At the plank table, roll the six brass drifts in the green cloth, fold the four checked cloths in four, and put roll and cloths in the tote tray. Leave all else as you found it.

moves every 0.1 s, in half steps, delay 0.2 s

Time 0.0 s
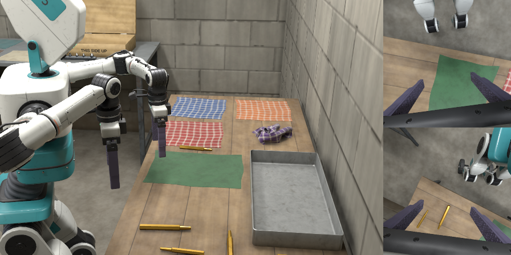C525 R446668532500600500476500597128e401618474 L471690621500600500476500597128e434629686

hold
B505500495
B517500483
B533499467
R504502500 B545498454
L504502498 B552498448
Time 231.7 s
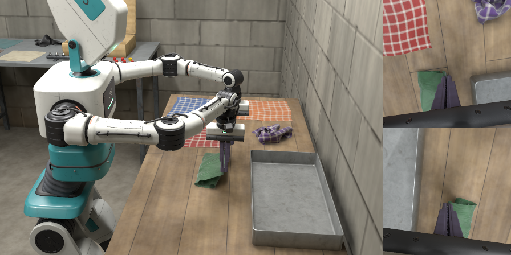C525 R531705604500600500400500509002e486639543 L540703658500600500600500491002e479636701

L502502500
hold
L500500500
L500502500
R504506500 L502508500
R508512499 L504514500
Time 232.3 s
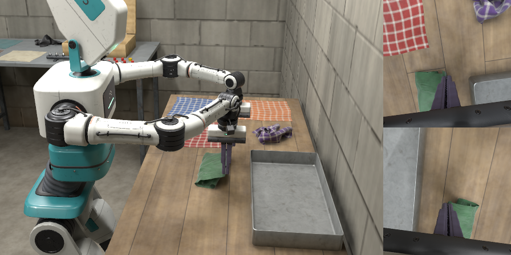C525 R532706604500600500400500509002e486640544 L541705657500600500600500491002e479637700

R508516499 L506518499e503504494
R510520499 L508522499e505500491
R510522499 L506526497e505506491
R508524499 L506526497
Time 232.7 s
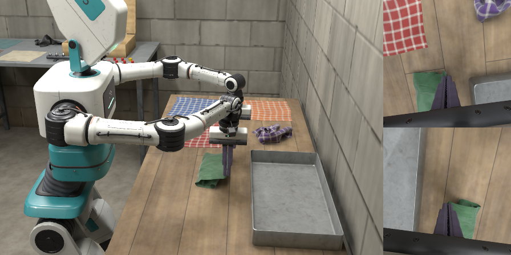C525 R533708604500600500400500509002e486641544 L542708657500600500600500491002e480638699

R506524501e498506504 L504524500
R504524500e498506502 L502524500
R502522500e500506504 L500524500
R500522500 L500522500
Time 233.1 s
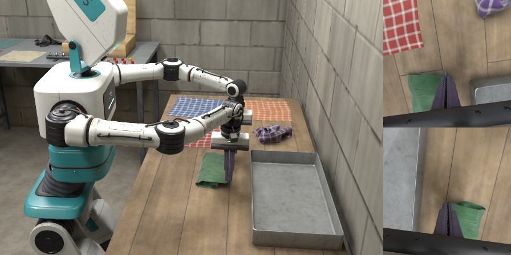C525 R534713603500600500400500509002e486644546 L543713657500600500600500491002e480639697

R500518500 L498518500
R500514500 L498516500
R500508500
hold
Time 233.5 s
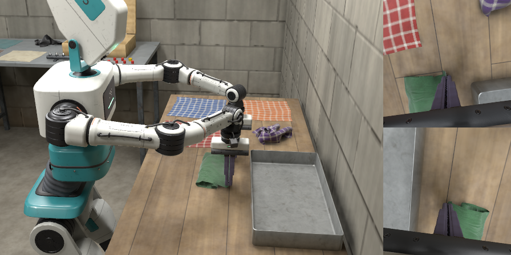C525 R535718603500600500400500509002e486645546 L543718657500600500600500491002e480642697

L500500500
hold
hold
R500500500500500500528 L500500500500500500528
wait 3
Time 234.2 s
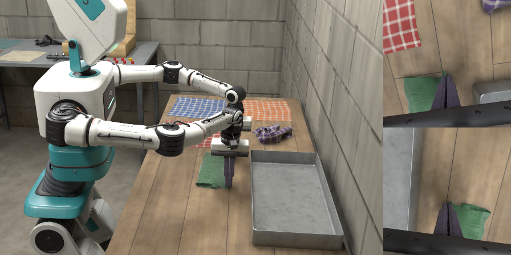C525 R535719604500600500400500509002e486646546 L543719657500600500600500491002e480642697

hold
hold
hold
hold
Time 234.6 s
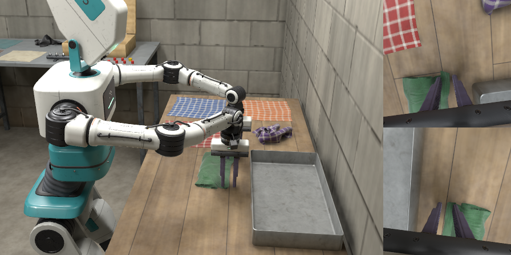C525 R535719604500600500400500509030e486646546 L543719657500600500600500491030e480642697

hold
R502486500 L504486500
R504472498 L506472499
R501460492500502500500 L500460496
R494454483500504500500 L489456491
R482454470500516500500 L478454484
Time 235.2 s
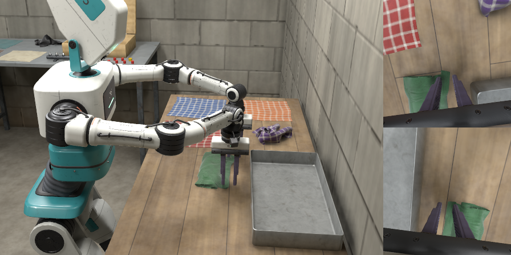C525 R535717603500600500400500509030e486645546 L543717657500600500600500491030e480641697

R473458459500528500500 L465456480
R466464454500530500500 L457462477
R462470450500530502500 L455470475
R458478449500528502500e484486431 L457478475496500502500
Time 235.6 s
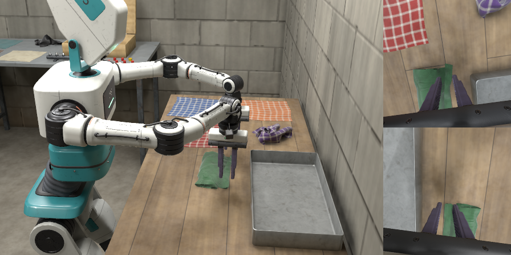C525 R532706597501600500402501521030e486640537 L539706654500600500600500491030e479637700

R454486447500526502500 L459484475492500503500
R452494451498524502500 L461490478490500501500
R455498457498520502500 L465494480490500501500
R462500464500516502500 L472496481492500503500
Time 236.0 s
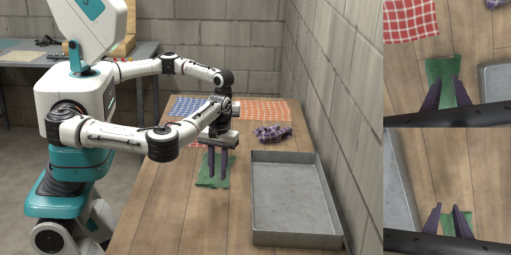C525 R522701586501600501409501542030e482638522 L529701648500600497600500491030e477635704

R468502467500514502500 L476498485494500503500
R475502473500512502500 L479500488496500500500
R480500480500510502500 L483500490496500500500
R487500489 L491500493
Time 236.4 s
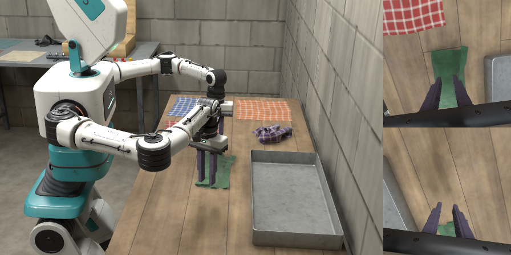C525 R513701577501600500416500554030e477639511 L523700644499600492600500491030e475636708

L498500498
R500500500498500500500
hold
hold
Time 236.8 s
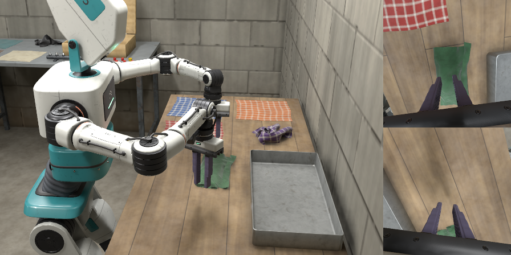C525 R510701574500600501418500558030e476639508 L520700643499599490600500491030e475636709

R494500499500502500500 L500504496500500500540
R486500500500506500500 L499506492502502500540e505494491
R480498498500510500500 L499508490504502500540
R476498499500512500500 L499510488504502500540
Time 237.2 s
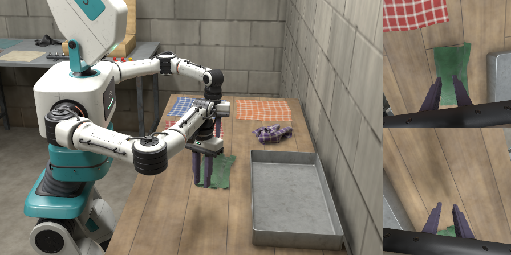C525 R510701574500600500419500558030e476639508 L520700642499599490600500491030e475636709

R470498497500514500500 L498514484506504499531
R462498498500516500500 L498516482508506499500
R453496497500518500500 L497520478508506499500
R449496496500522502500 L497524478508506499500
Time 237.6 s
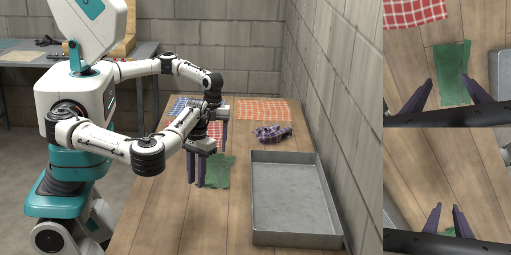C525 R504700574500600500424500565030e474639506 L520702640499600493599500489091e477636705

R447496496500522502500 L498524480506504499500
R447496496500522500500e488494481 L500522484504502500500
R449496496500520500500e490488483 L499522490
R453496495500518502500e490494487 L499524494e502510496
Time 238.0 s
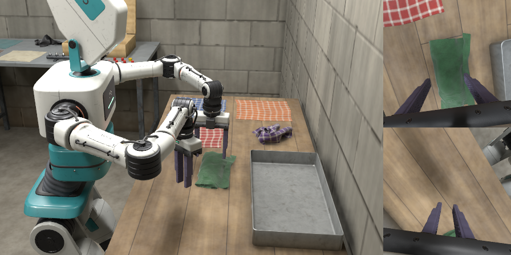C525 R494700573500600500435500576030e472639502 L519707635499600499599500484091e480637699

R457496495500518502500 L500524498e502506496
R463496496500516502500 L502522498
R468500498500512502500 L500524498
R471500497500508502500 L500522500
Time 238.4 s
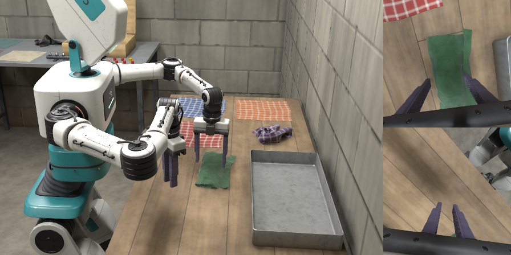C525 R483698573501600500448500585030e469637499 L519712634499600500599501484091e480639697

R477498497500508500500 L500520500
R482500498500508500500 L500520500
R484500498500506500500 L500518500
R486500498500504500500 L500514500
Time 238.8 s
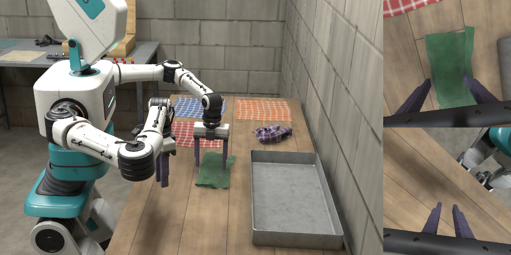C525 R477698572500600500455500589030e468637497 L519717633499600500599501484091e480642697

L500508500
R498500500
hold
hold
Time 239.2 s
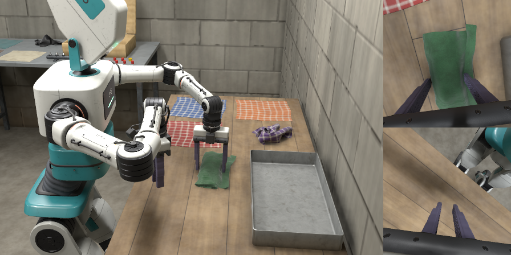C525 R474698571501600500458500591030e468637497 L519720633500600500599500484091e480643697

L500502500500500500497
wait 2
L498502500500500500497
hold
L498502500500500502497
